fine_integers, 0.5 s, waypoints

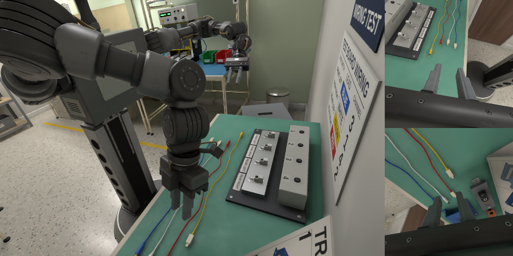R 569 -275 918, -7 -28 -96, 97 -25 0, 30. L 438 353 985, 8 -78 -62, -100 -10 0, 30. Base. Camera 799 -474 1309, -53 67 -52, 83 53 -15
56887,-27544,91839,23238,18051,-3391,2956,43817,35289,98529,17712,-16078,8654,3001,0,0,0

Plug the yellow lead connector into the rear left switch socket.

57491,-27148,86720,18989,21381,-3344,2956,43807,35256,98531,17714,-16085,8650,3001,3,0,-1
